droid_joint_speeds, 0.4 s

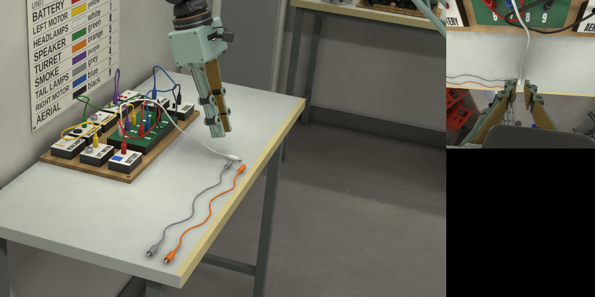R joints 20 51 76 -6 72 -13, 793 -317 860, -34 3 -94, -9 -100 0, 23. Torso joints 25. Camera 310 1178 1577, 27 -86 -44, -94 -34 8

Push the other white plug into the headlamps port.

[-0.02, 0.33, -0.47, -0.06, 0.75, 0.10, 0.87, 0.000]
